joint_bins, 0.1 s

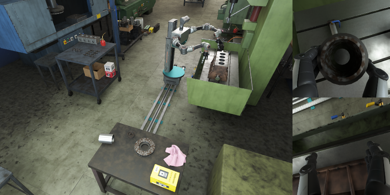R joints 89 47 -82 104 91 -98 -33, 608 -289 183, 0 0 -100, 0 100 0, 126, tips 0 -75 145, 23 74 147, 0 74 147, -23 74 147. L joints 101 52 -99 90 -103 62 -56, 694 295 204, 55 -5 -83, -15 -99 -3, 89, tips 0 57 144, 23 -46 147, 0 -50 147, -23 -46 147. Torso joints 467. Base. Camera 1208 -2751 1453, -43 63 -64, 83 56 -1

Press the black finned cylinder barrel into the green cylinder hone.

128 128 128 128 128 128 128 255 128 128 128 128 128 128 128 128 128 128 128 128 128 128 128 127 128 127 128 151 128 128 128 128 128 128 128 128 128 128 128 128 128 128 128 128
